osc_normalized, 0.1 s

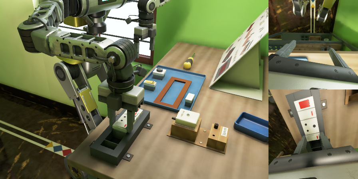R 534 -409 49, 0 0 -100, 98 21 0, 44. L 279 60 57, 0 0 -100, 0 100 0, 110. Camera 870 -801 470, -51 69 -51, 79 61 2

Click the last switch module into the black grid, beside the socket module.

[0.001, 0.000, -0.023, 0.000, 0.000, 0.000, 0.38, 0.000, 0.000, 0.000, 0.000, 0.000, 0.000, -1.00]
